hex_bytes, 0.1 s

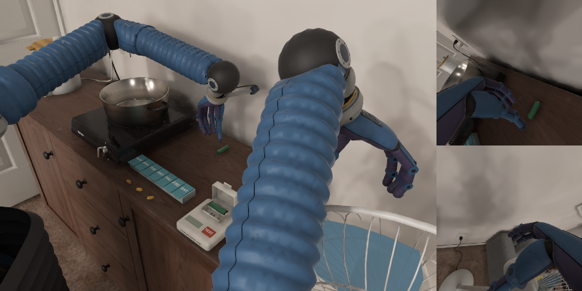R 217 367 432, 0 100 0, 100 0 4, 116, tips 15 -27 139, 23 111 142, 6 111 142, -11 112 137. L -6 569 910, 6 100 -8, 46 -10 -88, 40, tips 15 -14 144, 23 -69 142, 6 -70 142, -10 -70 137. Camera 644, 0 56 83, 100 0 0

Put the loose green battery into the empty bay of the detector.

800800800800800800000800800800800800800800800800800800800808803808800800800A75800800800800800800800800800800800800
